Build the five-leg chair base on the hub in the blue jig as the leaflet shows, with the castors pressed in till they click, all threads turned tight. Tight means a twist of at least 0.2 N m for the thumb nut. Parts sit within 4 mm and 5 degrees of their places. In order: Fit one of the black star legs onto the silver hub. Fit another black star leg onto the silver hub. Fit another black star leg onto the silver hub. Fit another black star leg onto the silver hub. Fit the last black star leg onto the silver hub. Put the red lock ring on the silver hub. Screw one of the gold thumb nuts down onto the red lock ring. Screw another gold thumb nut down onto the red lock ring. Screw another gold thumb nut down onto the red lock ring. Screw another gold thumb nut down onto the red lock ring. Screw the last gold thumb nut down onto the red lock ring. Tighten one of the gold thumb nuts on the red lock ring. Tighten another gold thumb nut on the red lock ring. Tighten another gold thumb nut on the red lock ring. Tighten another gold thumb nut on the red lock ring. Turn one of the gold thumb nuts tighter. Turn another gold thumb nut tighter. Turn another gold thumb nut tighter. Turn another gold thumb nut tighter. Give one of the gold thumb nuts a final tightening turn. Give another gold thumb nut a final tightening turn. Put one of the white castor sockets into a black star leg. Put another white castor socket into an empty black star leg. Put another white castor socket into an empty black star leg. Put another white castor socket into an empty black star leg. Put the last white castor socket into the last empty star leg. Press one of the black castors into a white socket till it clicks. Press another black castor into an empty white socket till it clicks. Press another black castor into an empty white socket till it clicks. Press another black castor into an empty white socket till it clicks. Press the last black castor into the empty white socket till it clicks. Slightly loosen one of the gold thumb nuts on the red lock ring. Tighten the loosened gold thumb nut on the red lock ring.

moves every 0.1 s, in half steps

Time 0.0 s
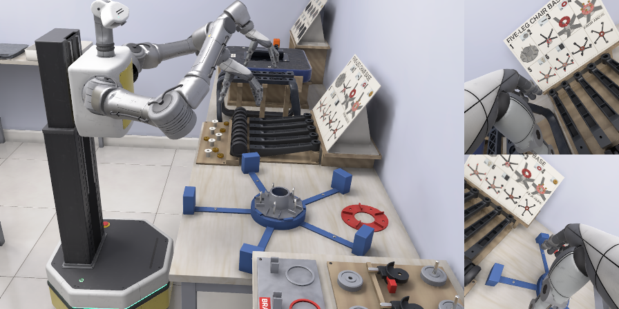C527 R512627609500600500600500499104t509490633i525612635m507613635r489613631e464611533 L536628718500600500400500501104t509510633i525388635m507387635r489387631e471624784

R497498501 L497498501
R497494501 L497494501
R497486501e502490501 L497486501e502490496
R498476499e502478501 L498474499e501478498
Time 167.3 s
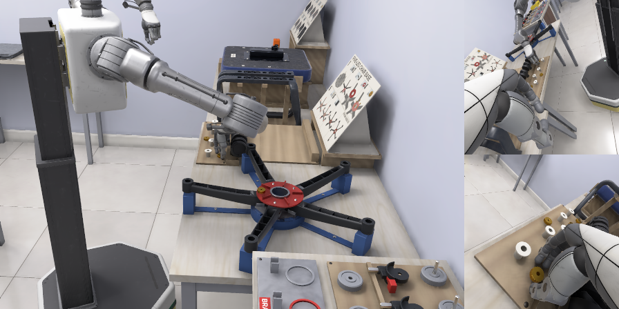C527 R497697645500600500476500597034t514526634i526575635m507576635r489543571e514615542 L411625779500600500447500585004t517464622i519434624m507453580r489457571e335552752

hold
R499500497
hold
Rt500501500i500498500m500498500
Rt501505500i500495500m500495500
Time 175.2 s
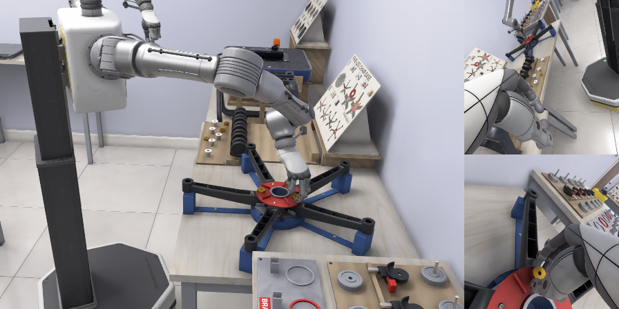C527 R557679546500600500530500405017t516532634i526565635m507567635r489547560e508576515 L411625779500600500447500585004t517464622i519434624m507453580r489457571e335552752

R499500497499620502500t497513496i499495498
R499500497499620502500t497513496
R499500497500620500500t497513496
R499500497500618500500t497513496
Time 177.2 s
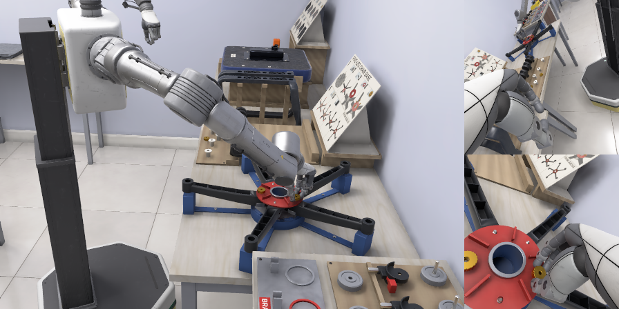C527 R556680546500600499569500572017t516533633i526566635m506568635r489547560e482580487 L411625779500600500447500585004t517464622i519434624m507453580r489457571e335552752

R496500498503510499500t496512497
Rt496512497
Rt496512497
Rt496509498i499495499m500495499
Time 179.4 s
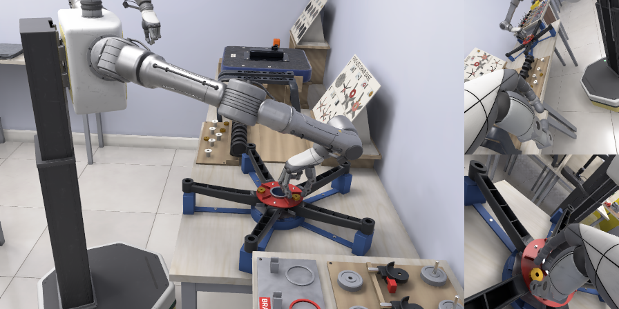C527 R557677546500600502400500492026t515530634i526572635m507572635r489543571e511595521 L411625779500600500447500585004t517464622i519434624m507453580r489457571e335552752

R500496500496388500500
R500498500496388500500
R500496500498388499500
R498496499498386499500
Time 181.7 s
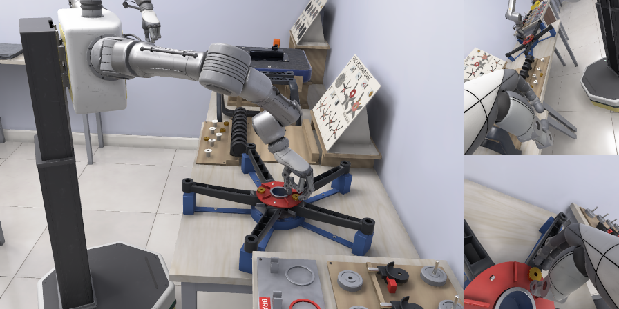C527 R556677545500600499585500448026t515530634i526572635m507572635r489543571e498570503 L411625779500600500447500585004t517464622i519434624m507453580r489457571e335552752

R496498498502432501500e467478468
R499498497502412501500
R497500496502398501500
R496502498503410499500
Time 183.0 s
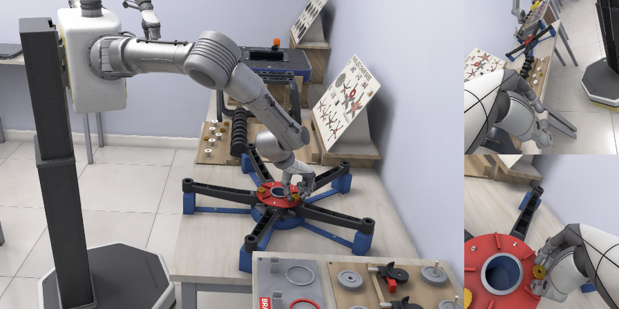C527 R556679545500600500592500540025t515531634i526572635m507572635r489543571e492563498 L411625779500600500447500585004t517464622i519434624m507453580r489457571e335552752

R498498499500504500500t501504500i500496500m500495500
R498498499500506500500i500496500
R498500499500508500500t501505500i500501500m501500500
R496500498500512500500t500501500i499499500m500499500
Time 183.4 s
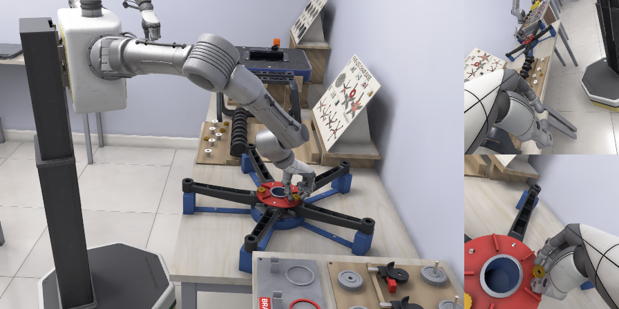C527 R556680545500600500594500535020t516534635i526570635m507569636r489543571e491565497 L411625779500600500447500585004t517464622i519434624m507453580r489457571e335552752

R496500498500516500500t500507498i499496499m500496498r500500499
R498500499498528499500t501511496i499492498m499492497r500500497
R498498499498546499500t501513496i499491498m500492497
R500498500500570500500t501512496m500492497r500500497
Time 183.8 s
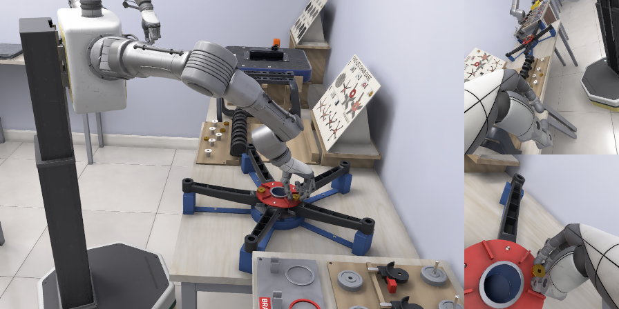C527 R556680545500600500600500508017t516535634i526569636m507568635r489543568e490568495 L411625779500600500447500585004t517464622i519434624m507453580r489457571e335552752

R499498502500594500500t501512497r500500497
R499498502498608499500t501513496r500500497e553526550
R500498500498612499500t501513496m499494498r500500497
R500498500497614501500t501513496r500501497
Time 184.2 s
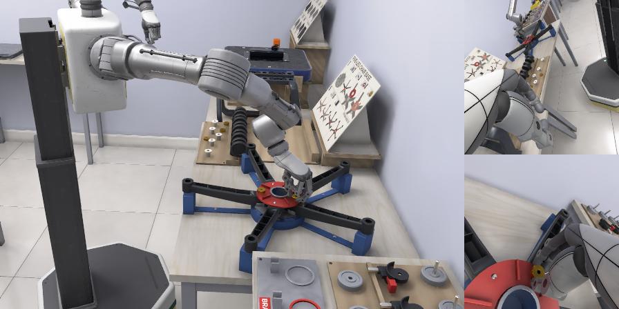C527 R556680545500600501582500443017t516534634i526568635m507566635r489543565e498573503 L411625779500600500447500585004t517464622i519434624m507453580r489457571e335552752

R500498500497614501500t501514496i499494498r500501497
R500498500497612501500t501515496m500496498r500501497
R501498498499612502500t501515495r500501498
R501498498499612502500t501514495
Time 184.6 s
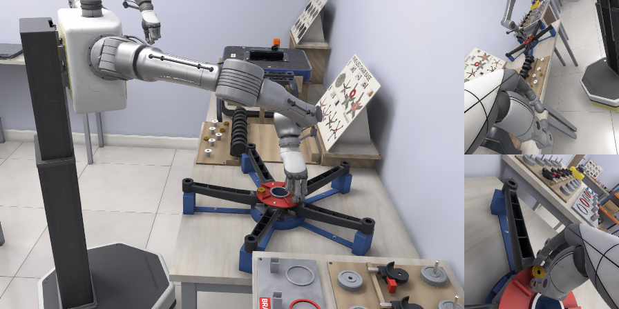C527 R556680546500600501503501400017t516533634i526567635m507566635r489545561e508582515 L411625779500600500447500585004t517464622i519434624m507453580r489457571e335552752

R500498496499614502500t501514496r500502499e530542553
R500498496499614502500t501515496
R500498496499612502500t501515496m500496499
R500498496500612500500t501515496
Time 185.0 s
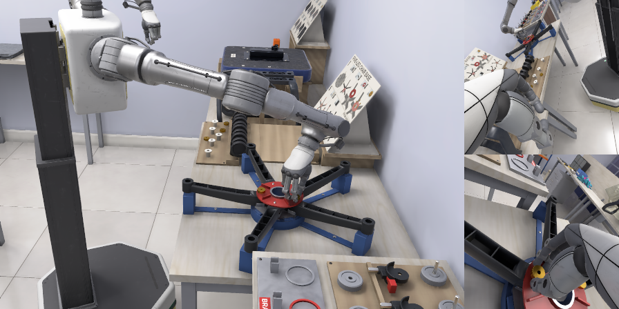C527 R556680546500600499427499431017t516533634i526567635m507566635r489547560e512591523 L411625779500600500447500585004t517464622i519434624m507453580r489457571e335553752

R498498495500612500500t501515496
R498498495503612499500t501515496
R499498493503612499500t501515496
R498500492501612498500t501515495
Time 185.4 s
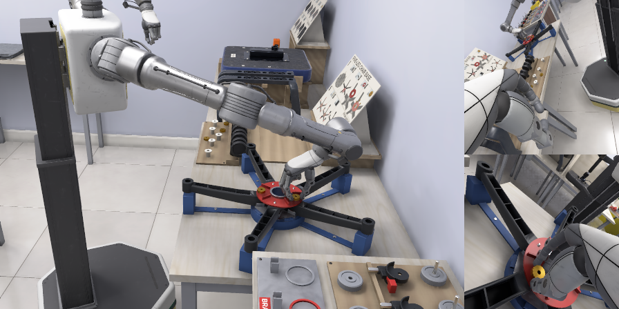C527 R557680546500600500400500507017t516533634i526567635m507566635r489547560e510599522 L411625779500600500447500585004t517464622i519434624m507453580r489457571e335553752

R497500494501612498500t501515495
R497498494503614499500t501515495
R497498494503614499500t501515496
R497498494503612499500t501515496i499495499
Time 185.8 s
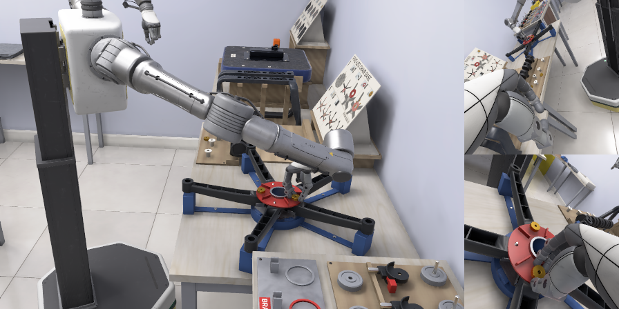C527 R557680545500600499438501579017t516534634i526568635m507566635r489547560e501602508 L411625779500600500447500585004t517464622i519434624m507453580r489457571e335553752

R496498495503614499500t501515496
R496498495503614499500t501515495e426464418
R495498497502614496500t501514496i499494498
R495500497502612496500t501514496
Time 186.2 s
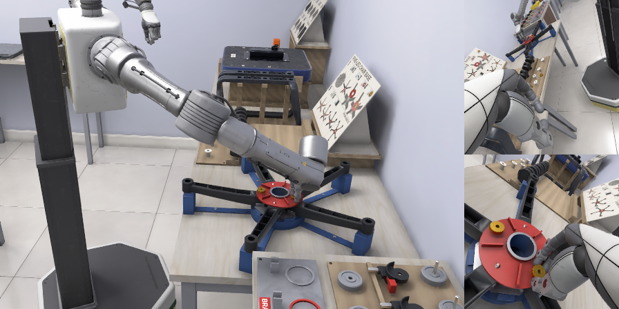C527 R557680545500600498517502598017t516534634i526569636m507567635r489547560e487595491 L411625779500600500447500585004t517464622i519434624m507453580r489457571e335552752

R494498499502612496500t500514496
R496498500504594497500t500513496
R496498500504566497500t500513496m500494498
R497498501501538498500t500513496
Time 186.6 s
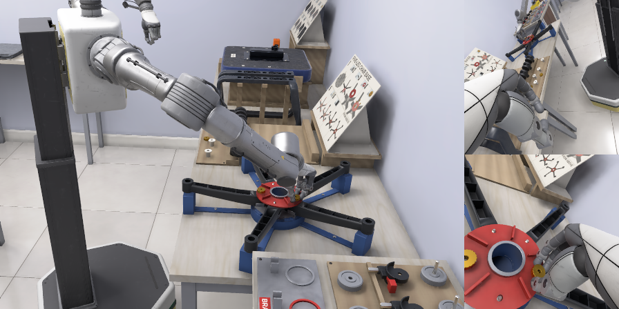C527 R556680545500600500570500571017t516535634i526569635m507567635r489547560e480584485 L411625779500600500447500585004t517464622i519434624m507453580r489457571e335552752

R497498501501516498500t500513496
Rt500513496
Rt500513496
Rt500512497m500495498
Rt500505499i499497499m500498499
R497496501t500499500i500501500m500501500
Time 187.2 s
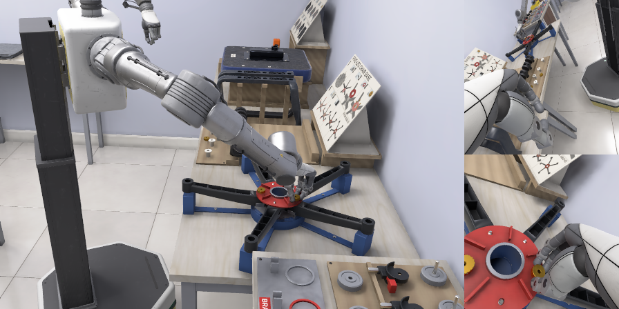C527 R556680545500600500573500569017t516535634i526569635m507567635r489547560e480582486 L411625779500600500447500585004t517464622i519434624m507453580r489457571e335552752

R497494501
R497492501500498500500i500501500
R497488501500480500500t500500499i500501500m500501500
R498486499500454500500t500499500i500502500m500502500
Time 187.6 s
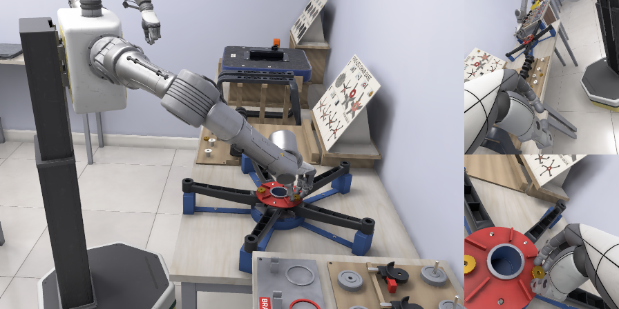C527 R556678545500600500569500573021t516533634i526570635m507569636r489547560e480582485 L411625779500600500447500585004t517464622i519434624m507453580r489457571e335552752

R499490497500426500500t500497500i500502500m500503500
R502496496500402500500i500501500
R503498499500390500500r500498505
R502498501500388500500r500497507
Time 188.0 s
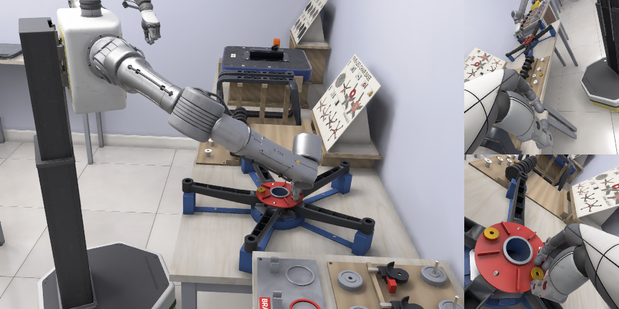C527 R556677545501600500519500598026t515530634i526572635m507572636r489547560e485593490 L411625779500600500447500585004t517464622i519434624m507453580r489457571e335552752

R500498500499388502500r500497507
R500498500497388501500t500499500r500499506
R499498502497388501500r500500504
R501496503496388503500
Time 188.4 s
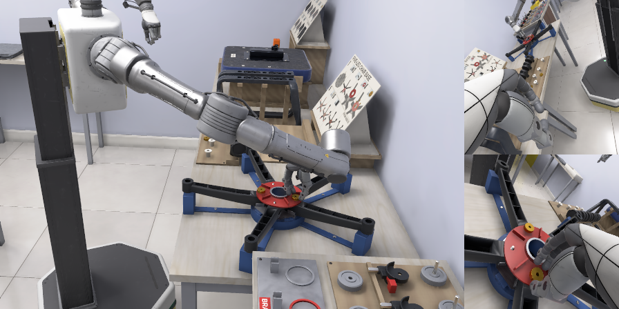C527 R556678545501600502432499573027t515529634i526572635m507572636r489543570e500601506 L411625779500600500447500585004t517464622i519434624m507453580r489457571e335552752

R502496501495388502500
R502496501496388500500r500500501
R500496500496388500500
R498496499496388500500
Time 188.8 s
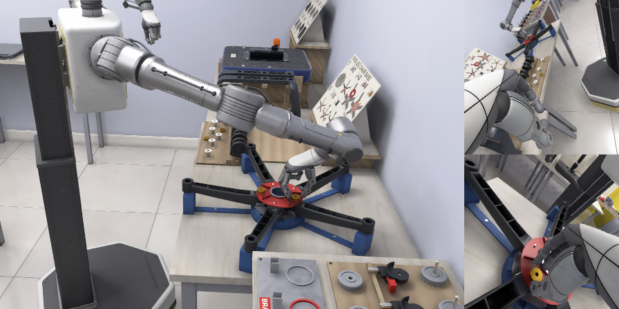C527 R556677545500600502400500499027t515529634i526572635m507572636r489544571e509599520 L411625779500600500447500585004t517464622i519434624m507453580r489457571e335552752

R497498501496386500500
R500498500496386498500
R501496498496388498500e504454500
R501496498496388498500
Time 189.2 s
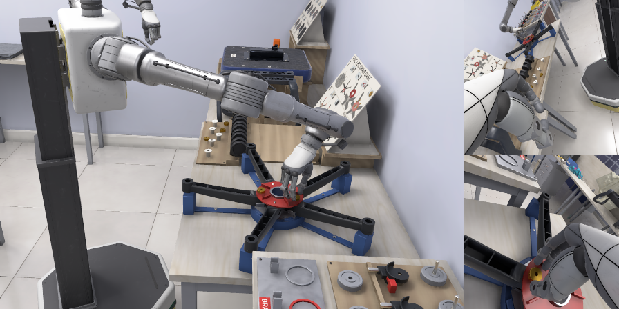C527 R556677546499600501434500425027t515529634i526572635m507572636r489544571e511590522 L411625779500600500447500585004t517464622i519434624m507453580r489457571e335552752

R499496497498388499500
R498496499498388499500
R498498499498386499500
R498498499501388498500
